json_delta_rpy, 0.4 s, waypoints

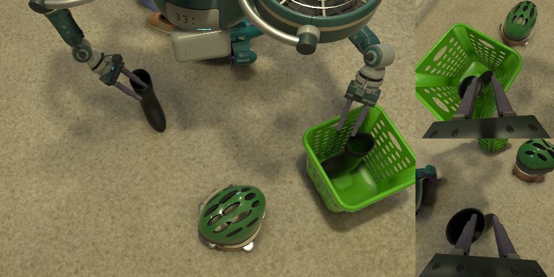R 128 -213 183, 4 65 -76, 99 -11 -5, 36. L 169 434 263, 52 -8 -85, -24 -97 -5, 31. Camera 726 217 1344, -38 -14 -92, -23 97 -5

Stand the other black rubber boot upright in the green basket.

{"right": {"position": {"x": 0.9, "y": -0.9, "z": -4.5}, "rotation": {"roll": -0.1, "pitch": 0.0, "yaw": 0.0}, "grip": 0.40}, "left": {"position": {"x": 29.0, "y": -94.1, "z": 38.7}, "rotation": {"roll": -1.0, "pitch": -1.9, "yaw": -16.6}}}
